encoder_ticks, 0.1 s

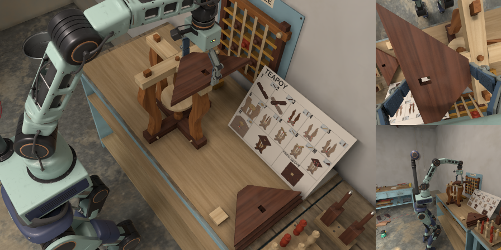R joints 31 25 31 78 -11 81 0, 541 -82 416, 0 2 -100, 0 100 2, 134. Torso joints 349. Base. Camera -1 -705 1247, 37 46 -81, 79 -61 1
2400,2327,2397,2935,1918,2967,2043,134,349,0,0,2048

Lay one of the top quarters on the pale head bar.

2372,2327,2399,2949,1913,2959,2071,124,349,0,0,2048
